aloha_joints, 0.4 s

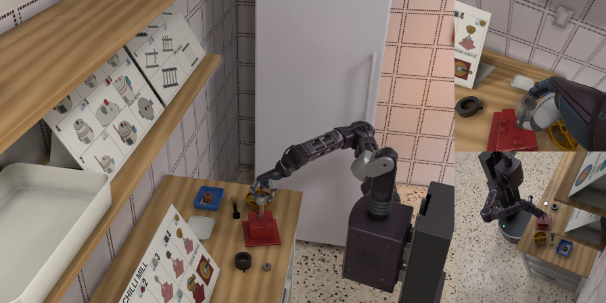R joints 117 64 -109 127 76 -51 74, 467 -130 164, 1 40 -92, 100 7 4, 36, tips 14 16 104, 20 64 105, 6 64 105, -9 36 47, -18 35 43. Torso joints 598. Base. Camera -122 1212 1281, 40 -75 -53, -89 -46 -3
[2.050, 1.119, -1.904, 2.211, 1.323, -0.883, 1.295, 0.44, 0.014, 0.016, 0.104, 0.020, 0.064, 0.105, 0.006, 0.064, 0.105, -0.009, 0.036, 0.047, -0.018, 0.035, 0.043, 0.598, 0.000, 0.000, 0.000]

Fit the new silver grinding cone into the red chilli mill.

[2.016, 1.129, -1.912, 2.226, 1.261, -0.857, 1.321, 0.26, 0.014, 0.031, 0.101, 0.019, 0.057, 0.104, 0.005, 0.056, 0.103, -0.009, 0.035, 0.047, -0.018, 0.035, 0.043, 0.598, 0.000, 0.000, 0.000]
